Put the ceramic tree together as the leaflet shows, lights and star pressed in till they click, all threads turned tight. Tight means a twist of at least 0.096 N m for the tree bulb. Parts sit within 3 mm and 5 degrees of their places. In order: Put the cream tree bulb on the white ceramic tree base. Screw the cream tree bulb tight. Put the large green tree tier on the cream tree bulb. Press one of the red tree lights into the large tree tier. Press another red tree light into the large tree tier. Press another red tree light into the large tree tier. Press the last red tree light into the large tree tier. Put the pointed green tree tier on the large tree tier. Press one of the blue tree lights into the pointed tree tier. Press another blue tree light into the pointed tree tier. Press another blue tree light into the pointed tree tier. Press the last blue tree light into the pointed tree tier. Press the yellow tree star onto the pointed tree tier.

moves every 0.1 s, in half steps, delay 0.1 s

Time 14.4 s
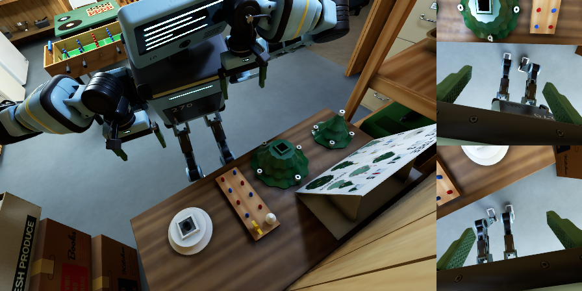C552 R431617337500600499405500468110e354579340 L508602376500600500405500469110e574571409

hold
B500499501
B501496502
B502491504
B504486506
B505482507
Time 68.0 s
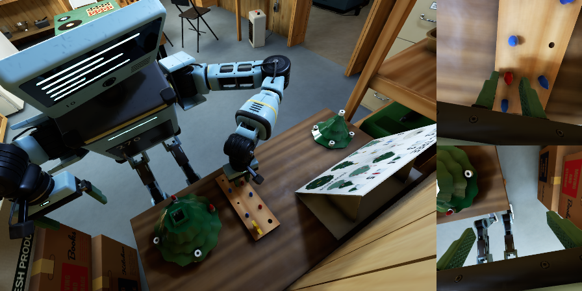C552 R399617291501600499414500449110e324578279 L501676336500600500408500460032e537606403

L500506500
hold
L500500500500498500468
hold
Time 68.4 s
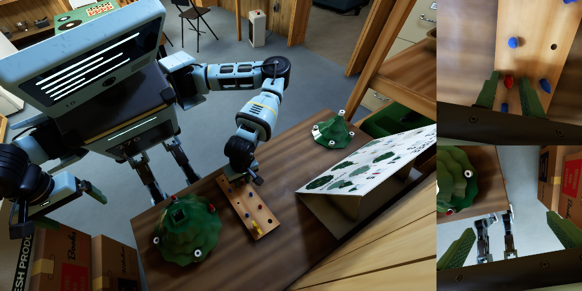C552 R399617291501600500414500449110e324578279 L501677336500600500408500460032e537607403

L500500500
hold
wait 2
L500480500
L498460498
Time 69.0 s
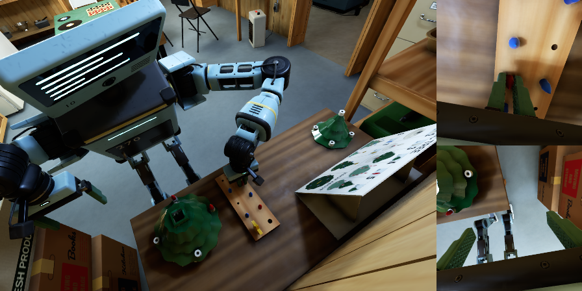C552 R399617291501600500414500449110e324578279 L501677336500600500409500460012e537607403

L492442487
L482434472
L469436450e482462442
L456442429500498500500e473462419
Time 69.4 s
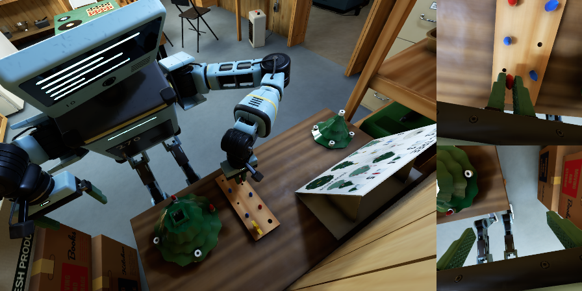C552 R399617292501600499414500449110e324578279 L500667334500600500409500459012e537602400

L450448416500496500500e466468410
L448456414e459476409
L448464414500498500500e454480411
L445468411e446480413
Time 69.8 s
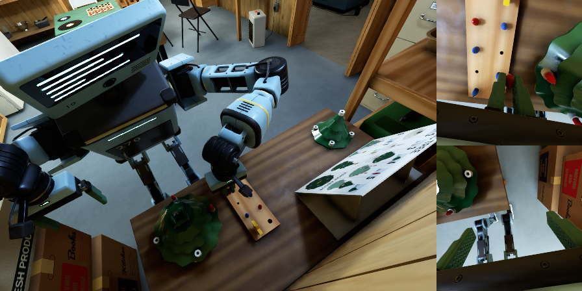C552 R399617291501600499414500449110e324579279 L488654315500600500409500458012e529595381

L443472409498498500500e440484415
L443476409498496500500e434492418
L445486407e426498419
L445498409498498500500e421500424
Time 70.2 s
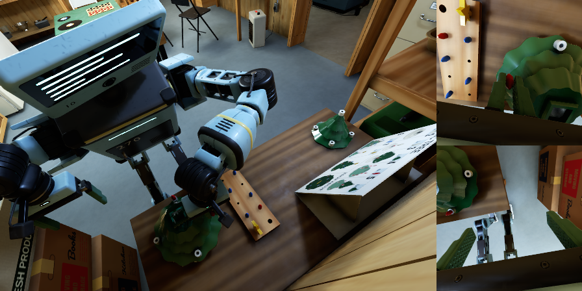C552 R399617291501600500414500449110e324578279 L476648295500600500410500456012e516592362

L450516416498498500500
L458534429
L476544455500498500500
L491540479
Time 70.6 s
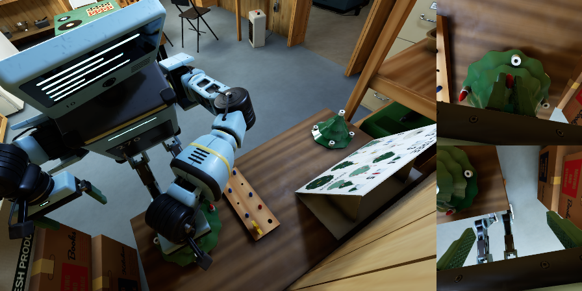C552 R399617291501600499414500449110e324579279 L464650277499600500411500455012e499595347

L499526494
hold
hold
hold
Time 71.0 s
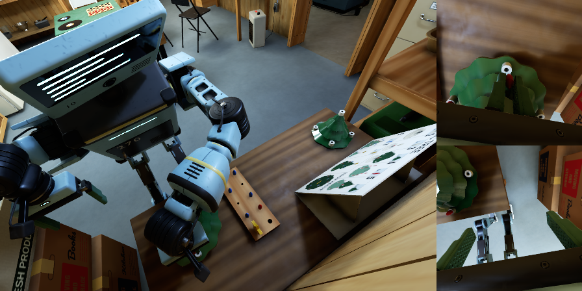C552 R399617291501600499414500449110e324579279 L463656275500600500411500454012e496598345

L504508501498500498500
L506516503
L505522503502498502500
L502522500506498503500
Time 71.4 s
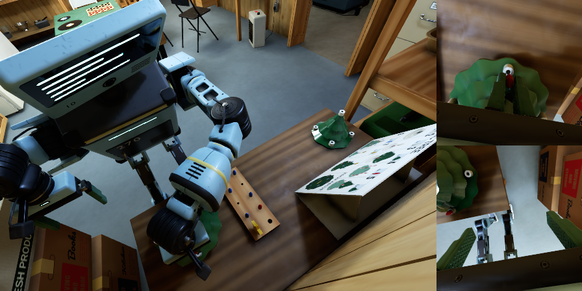C552 R399617291501600500414500449110e324579279 L464658275500600499411500454012e498599345

L498520502
L497520505
L497520505
L497518505
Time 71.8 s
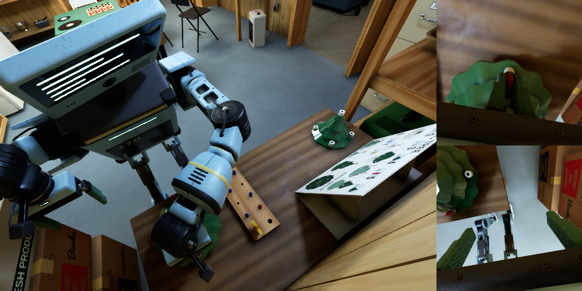C552 R399617291501600500414500449110e324579279 L464662275499600501412500453012e497601345

hold
hold
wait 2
L498502502
L500498500502502502510
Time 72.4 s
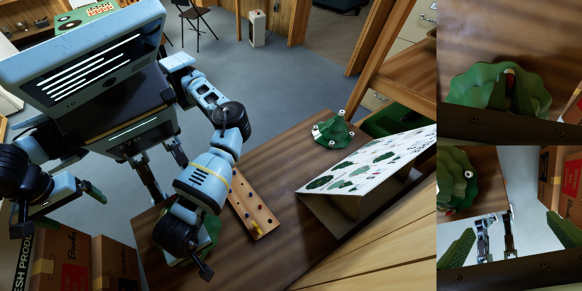C552 R399617291501600500414500449110e324579279 L464663275499600501412500453012e497602345

L500496500
hold
hold
R498500500500502500500 L500498500
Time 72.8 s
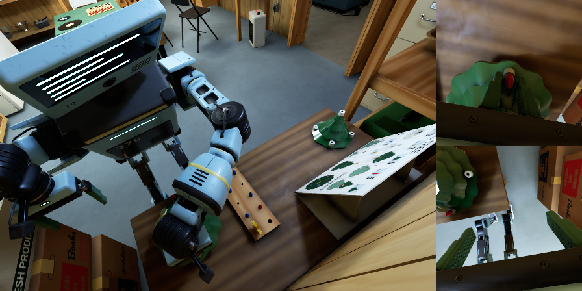C552 R399617291501600500414500449110e324579279 L464663275499600502411500454022e497602344

R492500501500510500500 L500484500
R484500504500520500500 L500468500500500500510e496476501
R473500508500532502500 L505456503500508498500
R463498509500544502500 L514454510500518498500
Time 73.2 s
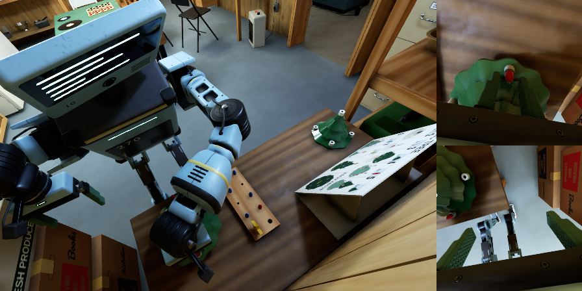C552 R397617292500600499409500459110e322578279 L464658275499600502411500455033e497600345

R457498510500554500500e461518509 L534466526500532500500
R455498510500558500500e459522510 L554480539500548500500
R457500510500554502500e461518509 L570494551500558500500
R461498509500548500500e467518509 L576500556498562500500
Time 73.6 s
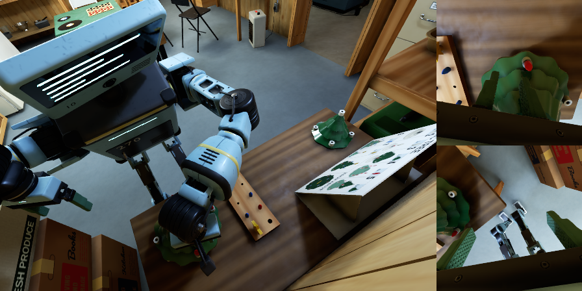C552 R387616294500600500400500499110e314581282 L473651282500600502402500482032e504596350

R471500506500538500500e475518505 L578510556498562500500
R480500503500524502500 L576514556500562500500
R490500501500512502500 L576516556500564500500e553508561
L576518556500564500500
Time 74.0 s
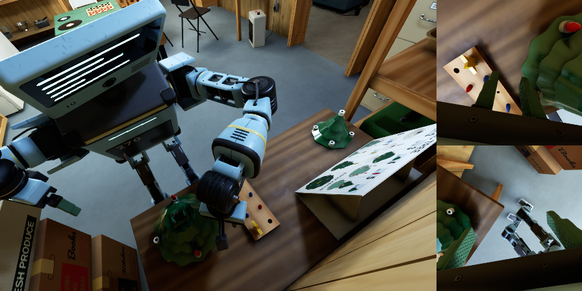C552 R381616295500600500403500523110e308584283 L490653294500600501405500530032e519598364

L574520555500564500500
L574526555500562500500
L570528551500560500500
L559532545500554500500e525516551
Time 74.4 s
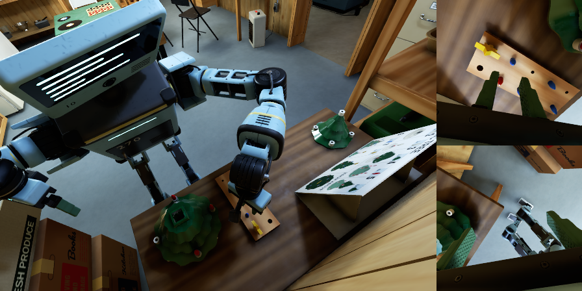C552 R381616295500600500403500524110e308584283 L507658306500600500429500571032e529602379

L540532529500540500500e515510534
L520526513500526500500
L507516505500514500500
hold
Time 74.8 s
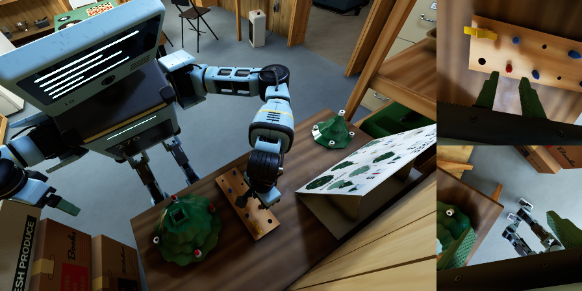C552 R381616295500600500403500524110e308583283 L515665312500600500451500587032e533605387

hold
L500514500
L502530500
L502542502502500500500
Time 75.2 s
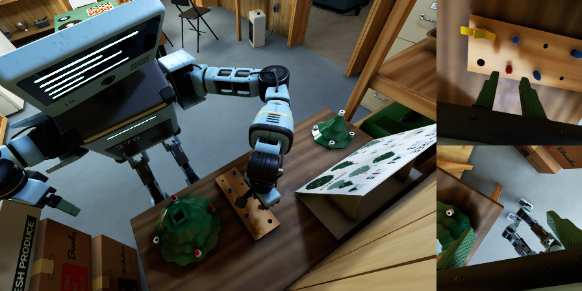C552 R381616295500600500403500524110e308584283 L515667312500600499452500588032e533606387

L500544500
L498540500
L500530500
L500518500
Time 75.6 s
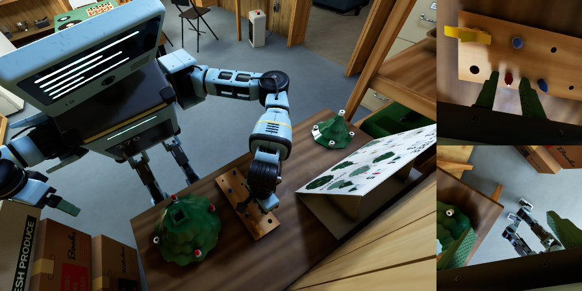C552 R381616295500600500403500524110e308584283 L515676312500600500452500588032e533610387

hold
hold
L500500500500500500468
hold
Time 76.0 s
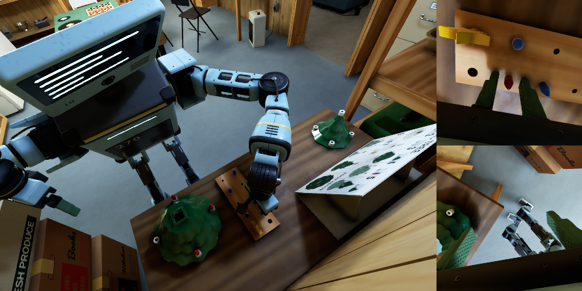C552 R381616295500600500403500524110e308584283 L515677312500600500452500588032e533611387

hold
hold
hold
hold
L500480500
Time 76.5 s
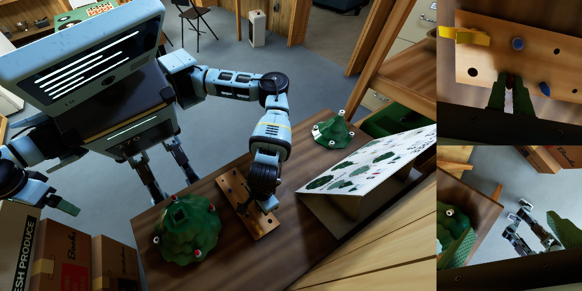C552 R381616295500600500403500524110e308584283 L515677312500600500452500588012e533611387

L498460498
L487442496e497466496
L473432494
L449428485
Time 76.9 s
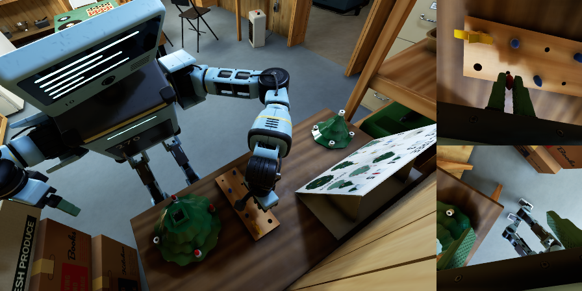C552 R381616295500600500403500524110e308584283 L513668311500600500452500588012e533607387

L430430477
L422434474
L418438473
L413440471500502500500e465462450
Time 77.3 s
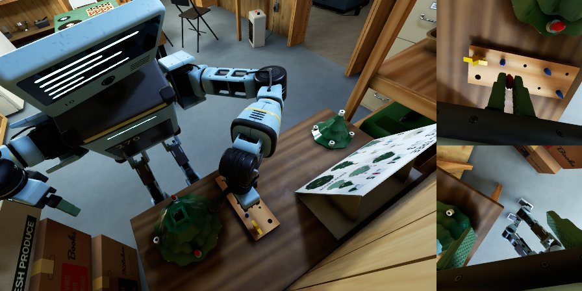C552 R381616295500600500403500524110e308584283 L497652306500600500452500588012e529600379

L411442472e458462445
L409446472e454466446
R500500500 L409452472e450470446
L407456470e444472445
